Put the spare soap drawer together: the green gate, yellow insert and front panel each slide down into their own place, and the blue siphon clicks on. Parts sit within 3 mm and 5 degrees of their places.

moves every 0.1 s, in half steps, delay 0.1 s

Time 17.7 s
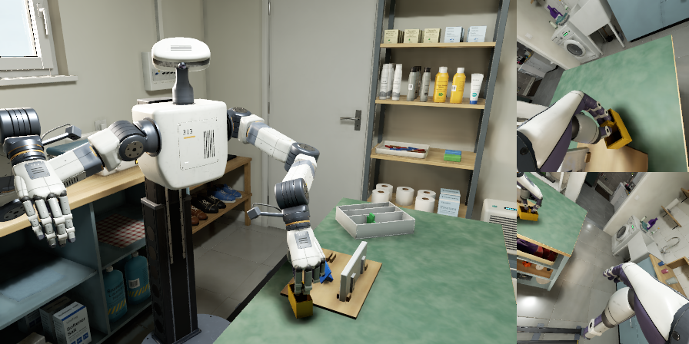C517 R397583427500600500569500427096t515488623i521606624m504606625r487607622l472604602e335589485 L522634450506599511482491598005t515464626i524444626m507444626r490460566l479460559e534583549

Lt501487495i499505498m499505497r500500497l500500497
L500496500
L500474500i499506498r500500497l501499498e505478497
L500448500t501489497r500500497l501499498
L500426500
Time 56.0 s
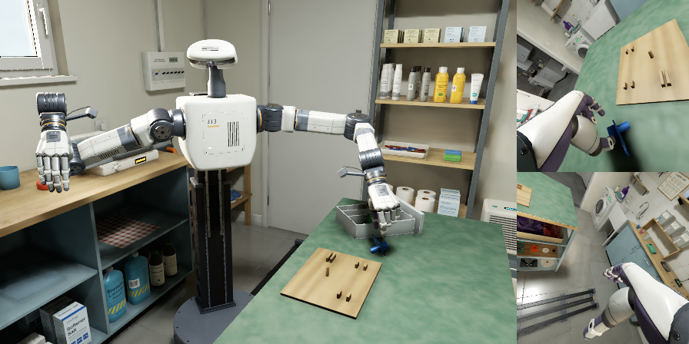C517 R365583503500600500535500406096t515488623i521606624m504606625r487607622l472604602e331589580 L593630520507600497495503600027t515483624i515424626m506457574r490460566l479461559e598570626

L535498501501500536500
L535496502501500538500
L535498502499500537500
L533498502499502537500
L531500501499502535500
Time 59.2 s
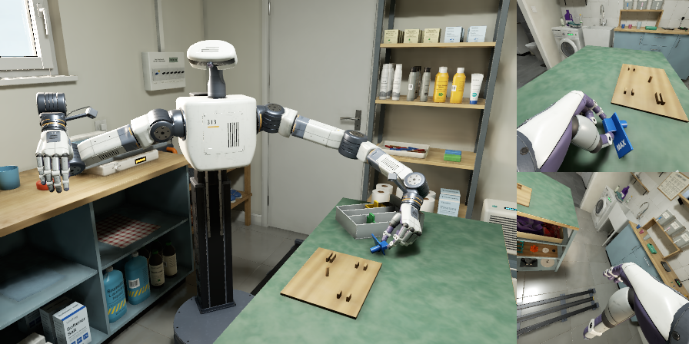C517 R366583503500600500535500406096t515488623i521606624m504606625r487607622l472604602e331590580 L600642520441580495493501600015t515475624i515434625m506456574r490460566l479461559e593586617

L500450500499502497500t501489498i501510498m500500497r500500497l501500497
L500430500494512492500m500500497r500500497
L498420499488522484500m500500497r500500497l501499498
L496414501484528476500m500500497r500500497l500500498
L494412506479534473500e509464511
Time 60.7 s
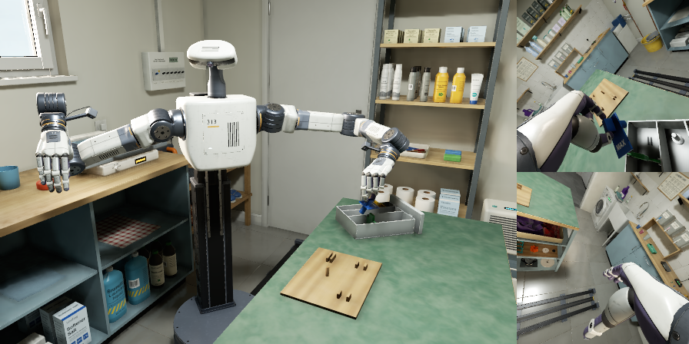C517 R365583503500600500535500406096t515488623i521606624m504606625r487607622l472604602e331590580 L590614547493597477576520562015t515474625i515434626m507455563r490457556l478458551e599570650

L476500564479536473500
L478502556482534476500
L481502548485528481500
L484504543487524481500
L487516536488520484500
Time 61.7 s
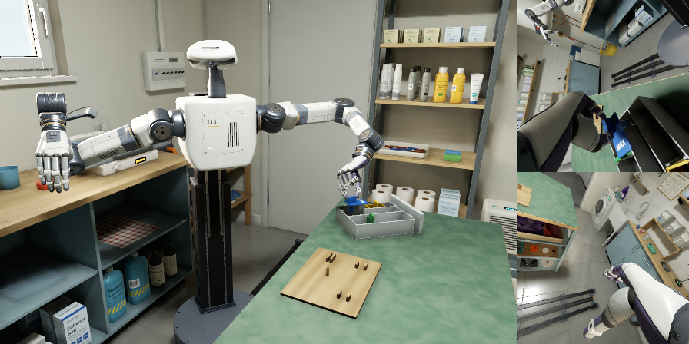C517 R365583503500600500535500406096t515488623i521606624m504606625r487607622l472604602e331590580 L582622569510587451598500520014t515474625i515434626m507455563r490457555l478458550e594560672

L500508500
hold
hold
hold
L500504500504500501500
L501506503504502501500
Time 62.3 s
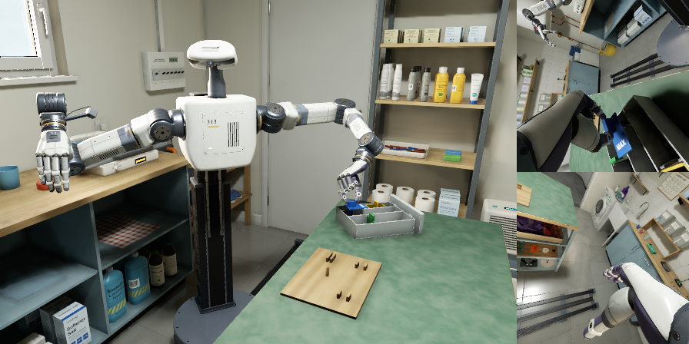C517 R366583503500600500535500406096t515488623i521606624m504606625r487607622l472604602e331589580 L582624569509587451598500519014t515474625i515434626m507455563r490457555l478458550e594561671

L501508503
L500510500502500501500
L500512500
L500512500500500500500
L500510500
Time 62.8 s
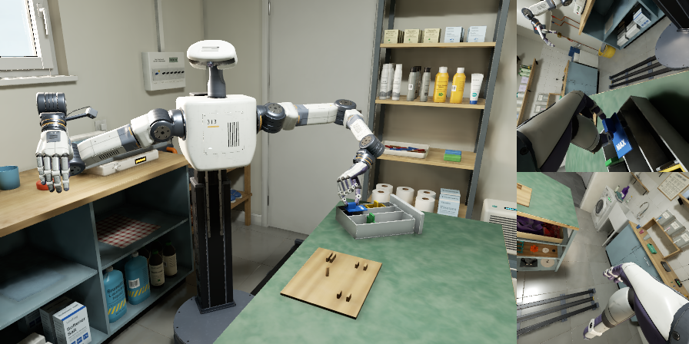C517 R366583503500600500535500406096t515488623i521606624m504606625r487607622l472604602e331589580 L582627569508588453598501519014t515474625i515434626m507455563r490457555l478458550e595562670

L500508500
L500506500
hold
hold
hold
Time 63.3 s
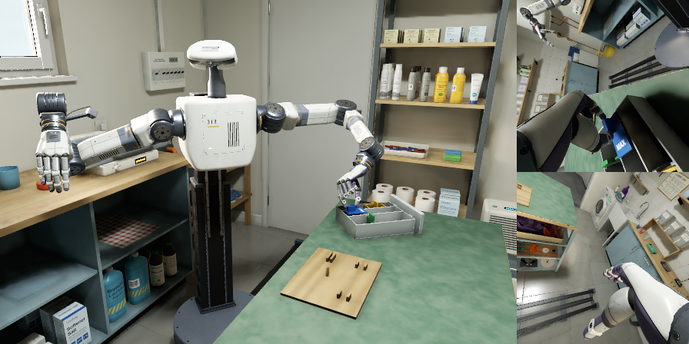C517 R366583503500600500535500406096t515488623i521606624m504606625r487607622l472604602e331589580 L582629569508588453598501519014t515474625i515434626m507455563r490457555l478458550e595562670

L500510500
L500520500
L500520500502500501500
L500512500t500492498i501508498
L500506500t500497499i500503499
Lt500501500i500499500
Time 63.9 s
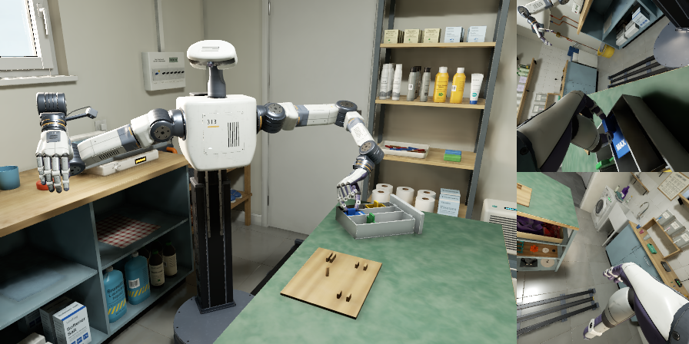C517 R366583503500600500535500406096t515488623i521606624m504606625r487607622l472604602e331589580 L582632569508588454598501519015t515474625i515434626m507455563r490457555l478458550e595563669

Lt500503500i500497500
Lt500505500i500495500
Lt500505500i500494500m500501505r500502504l500501503
Lt500502500i500497500m500500506
Lm500500506r500502507l501502506
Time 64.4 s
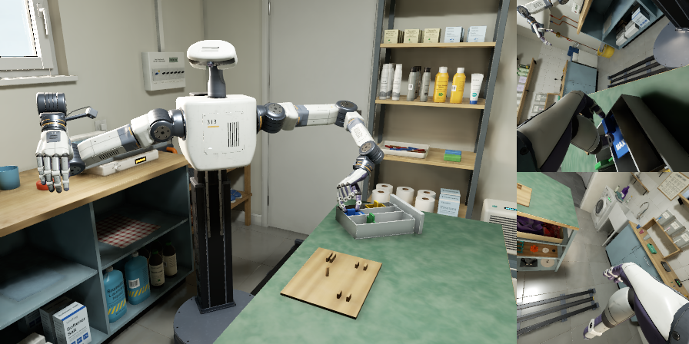C517 R366583503500600500535500406096t515488623i521606624m504606625r487607622l472604602e331589580 L582633569508588454598501519022t515479624i515428626m507456564r490457556l478459551e595563669

L500498500i500499500m499500506r500501504l501501503
L501494498508500502500l501502503
L502488494518500503500m500501503r500500502l501501503
L503482490526500504500t500501500m500500502l500500503
L500480487530500505500r500500502l500500502
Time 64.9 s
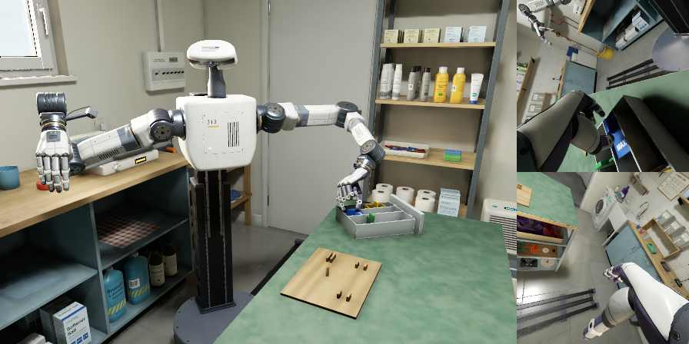C517 R365583503500600500535500406096t515488623i521606624m504606625r487607622l472604602e331589580 L582632569507590457598501519023t515479624i515426626m506456573r490459563l479461557e596564667

L492484487532500506500r500500502
L482492490534500504500l500500501e511520445
L480498492530498503500e508516448
L480500492526498504500e505514456
L483500495520500504500e504510468
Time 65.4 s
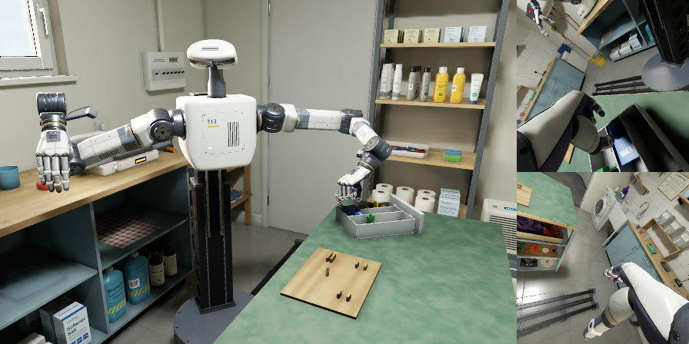C517 R366583503500600500535500406096t515488623i521606624m504606625r487607622l472604602e331589580 L579629567503599487598500519024t515480624i515426626m506456574r490459566l478461560e598570654

L487500494514500502500
L491500495510500503500
L494500498506500502500
L498500499
L498500499502500501500
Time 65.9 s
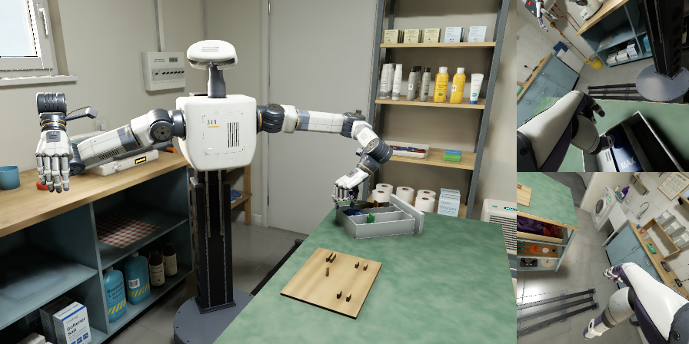C517 R365583502500600500535500406096t515488623i521606624m504606625r487607622l472604602e331590580 L576629566500600499598500519024t515480624i515426626m506456574r490459566l478461560e599572648

hold
hold
hold
L500502500
L500506500
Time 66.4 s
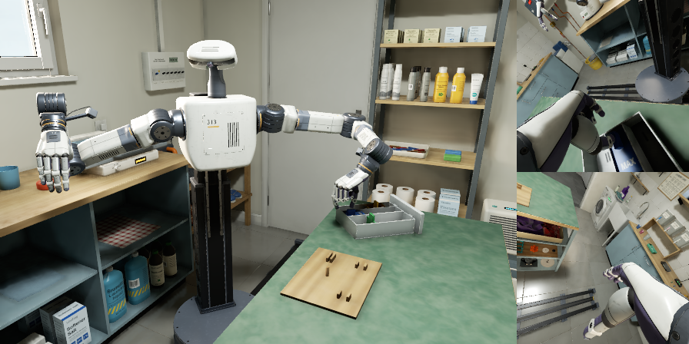C517 R366583503500600500535500406096t515488623i521606624m504606625r487607622l472604602e331590580 L576629566500600500598500519024t515480624i515426626m506456574r490459566l478461560e599572647

L500514500
L500520500
L500524500
L500532500t500499500
L502538501
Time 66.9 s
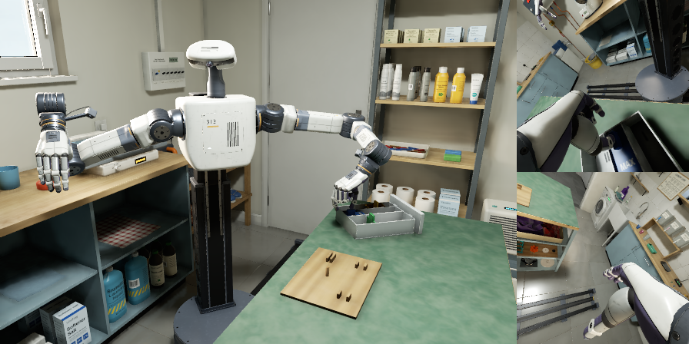C517 R365583503500600500535500406096t515488623i521606624m504606625r487607622l472604602e331589580 L575630566501600500598499520025t515482624i515426626m506456574r490459566l478461560e599573647

L502542501
L502542501t499498501
L504540501
L503526503t498497501
L503512503
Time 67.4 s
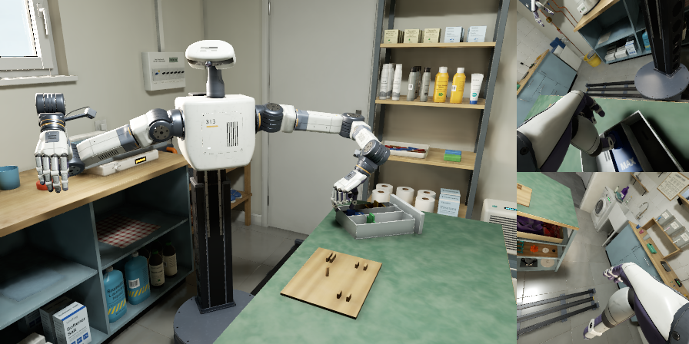C517 R365583503500600500535500406096t515488623i521606624m504606625r487607622l472604602e331590580 L575631566504600500598497520025t516481624i515426626m506456574r490459566l478461560e599573646

L506498502t499497501
L510488501
L522488505
L533496508t500501500
L529510507
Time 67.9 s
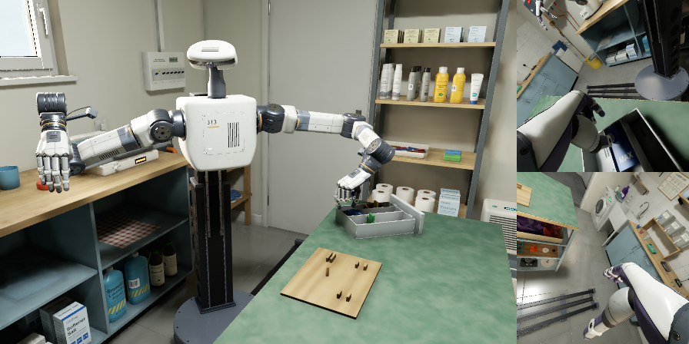C517 R366583502500600500535500406096t515488623i521606624m504606625r487607622l472604602e331590580 L578629566500600500598500519022t514478625i515426626m506456574r490459566l478461560e599572647

L518520503t500494500i500507500
L508520500t501494500
L503514499t500494500i500507500
L500508500t500494500i500507500
Lt500496499i500505499
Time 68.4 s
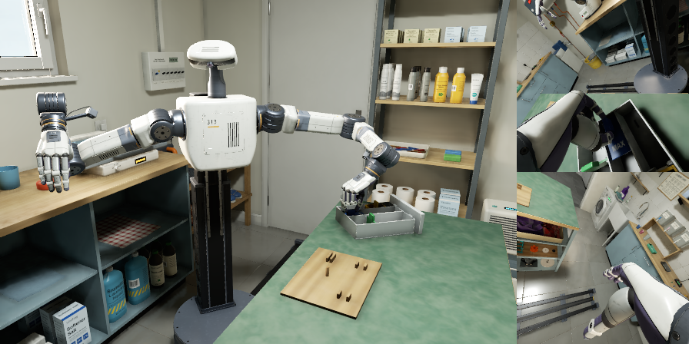C517 R366583503500600500535500406096t515488623i521606624m504606625r487607622l472604602e331589580 L582633567500600500598500519015t515474625i515432626m506456574r490459566l478461560e599573647

Lt501492498i501508498m500500498r500500498l501499498
L500502500t502489497i502511497m500500497r500500497
Lm500500497l501500497
Lt501488497i501512497m500500497r500500497l501500497
L500496500i501512497m500500497r500500497
L500492500m500500497r500500497l500500498
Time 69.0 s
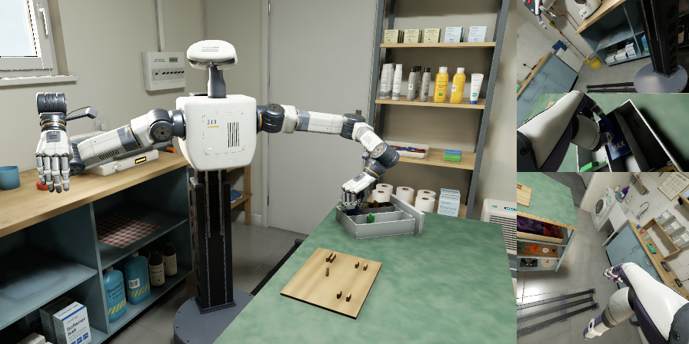C517 R365583503500600500535500406096t515488623i521606624m504606625r487607622l472604602e331590580 L582633567500600500598500519013t515473625i515433626m506456570r490459562l479461556e599573647

L500492500m500500497r500500497l500500498
L500492500
Lm500500497r500499497l500499498
L498496499
Lm500500497l500499498
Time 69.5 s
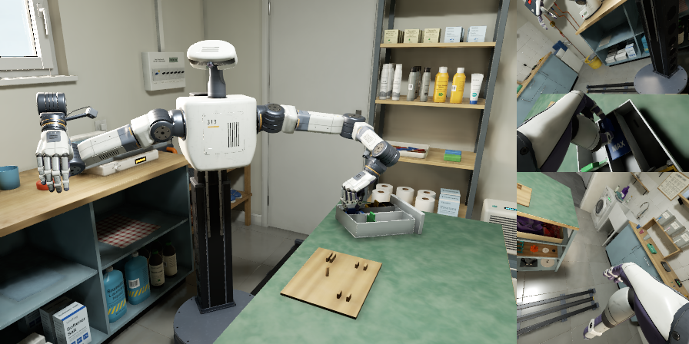C517 R366583503500600500535500406096t515488623i521606624m504606625r487607622l472604602e331590580 L582631567500600500598500519014t515473625i515433626m506456566r490459558l479460553e599573648

hold
Lm500499498r499499499l500499499
hold
Lt502482495i503517495m500499500
L500504500t504463484i506535484m500500502r500500501l500500501
L500508500t508446468i512550467
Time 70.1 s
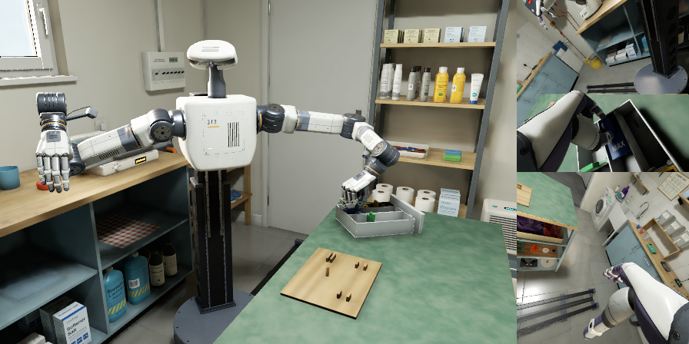C517 R366583503500600500535500406096t515488623i521606624m504606625r487607622l472604602e331590580 L582631567500600500598500519014t515473625i515434626m506455563r490458556l478458551e599573648

L499508502t510443460i513554458m500500501
Lt506454474i508546472m500500499r500499500
Lt502487496i504522495m500500499r500500499
L500496500t500510502i502508501
Lt499511502i501504501
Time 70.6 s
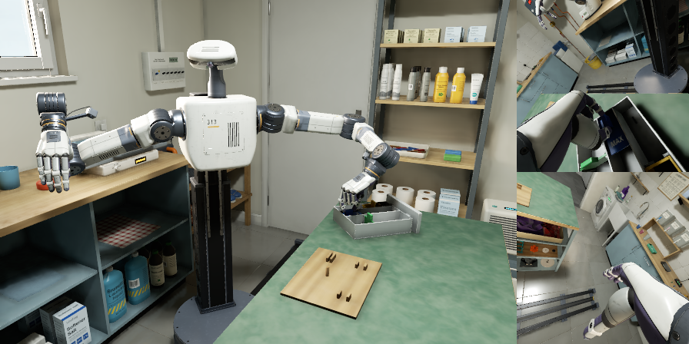C517 R366583503500600500535500406096t515488623i521606624m504606625r487607622l472604602e331590580 L582633567499600500598501519009t516465623i515426625m506455564r490458557l478459552e599573648

Lt499508500i500498500
Lt500507500i500496500m500501505r500500503l500500502
Lt500504500i499497499m500500506r500501504l501503503
Li499499499m500500506l501502504
L500498500m500500506r500501506l500501502
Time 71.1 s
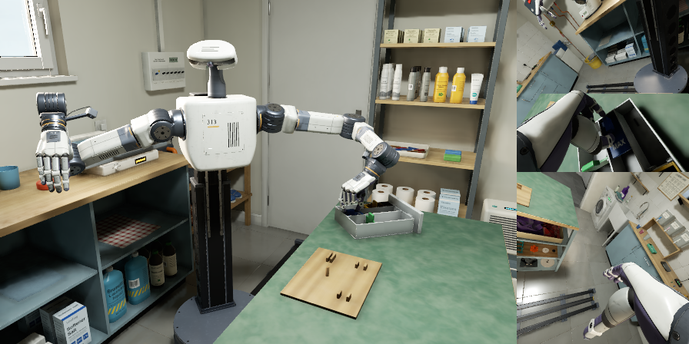C517 R366583503500600500535500406096t515488623i521606624m504606625r487607622l472604602e331590580 L582632567500600500598500520023t515479624i516427625m506456569r490459560l478460555e599573648

L500480500l500500502
L500460500r500501504
L497438501m500500501r500500502l501500502
L494426505
L484422518l500500502
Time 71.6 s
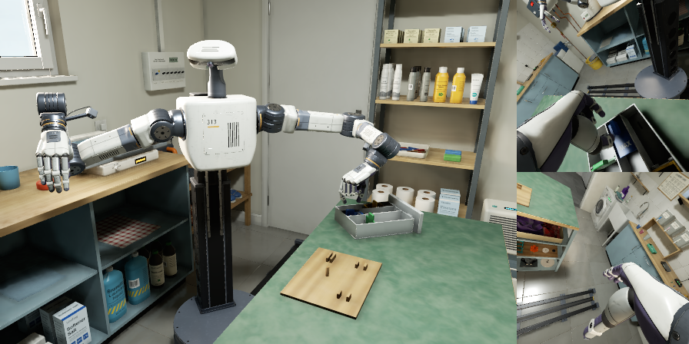C517 R366583503500600500535500406096t515488623i521606624m504606625r487607622l472604602e331590580 L582622568500600500598500519023t515479624i515427625m506456574r490460566l479461558e599572648

L472424531t500507500i500493500
L465432537t500519500i500482500l500500501
L468444536t500524500i500476500
L475456528
L481468521
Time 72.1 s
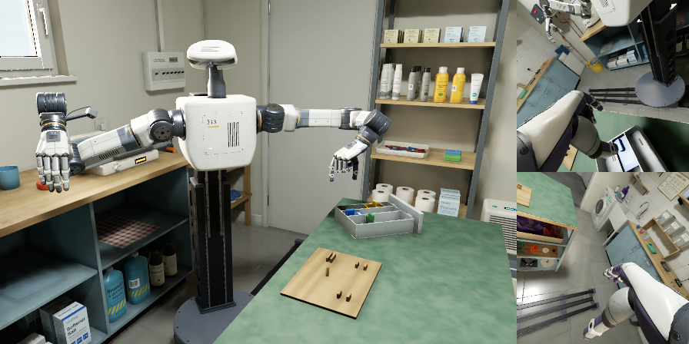C517 R365583503500600500535500406096t515488623i521606624m504606625r487607622l472604602e331590580 L575605576500600500598500519053t515499625i515406625m506456574r490460566l478461559e598566656

L488478513t500503500i500498500
L493486508
hold
L499498502
hold
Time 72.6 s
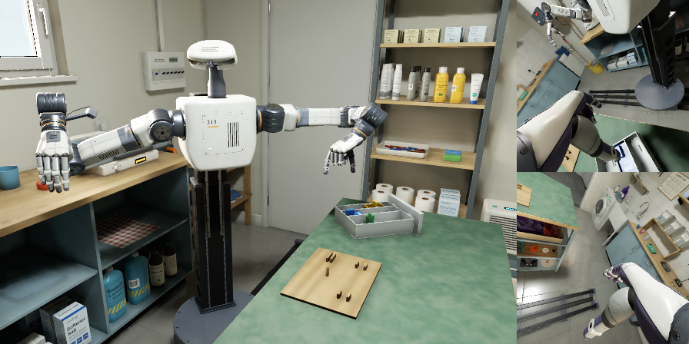C517 R365583503500600500535500406096t515488623i521606624m504606625r487607622l472604602e331590580 L572600578500600500598500520061t515505625i515401625m506456574r490460566l478461559e598565659

hold
hold
hold
hold
hold
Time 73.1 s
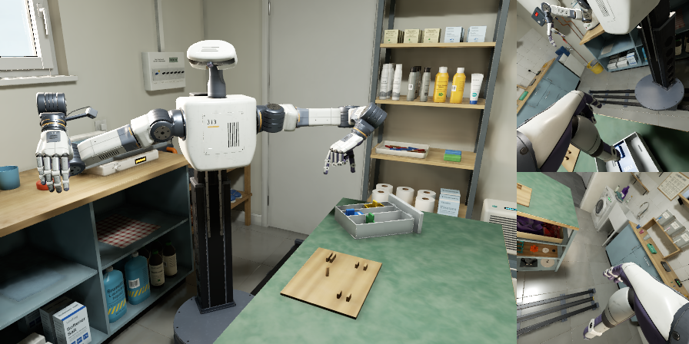C517 R365583503500600500535500406096t515488623i521606624m504606625r487607622l472604602e331590580 L572600579500600500598500520061t515505625i515401625m506456574r490460566l478461559e598565659

hold
hold
hold
hold
hold
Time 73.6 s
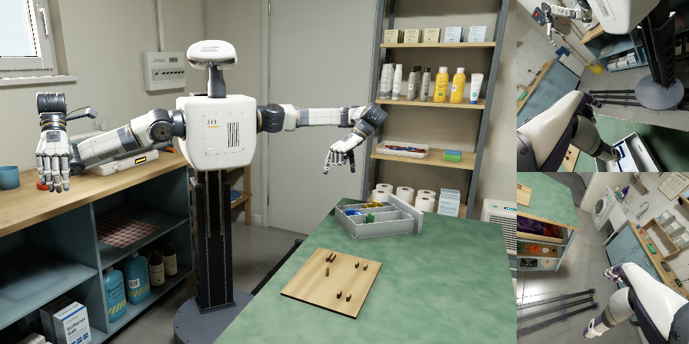C517 R366583503500600500535500406096t515488623i521606624m504606625r487607622l472604602e331590580 L572600579500600500598500519061t515505625i515401625m506456574r490460566l478461559e598565659

done
